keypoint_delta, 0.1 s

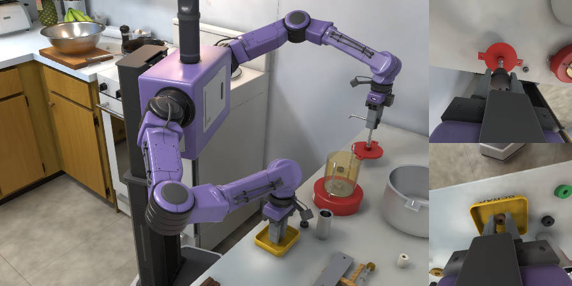R 176 819 871, 0 100 0, 65 0 76, 23. L 554 679 1283, 0 100 0, -65 0 -76, 40. Base. Camera 1662, 0 51 86, 100 0 0

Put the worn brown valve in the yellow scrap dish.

R500499500491500488510500511 L500499500506499508493500493 B500500500
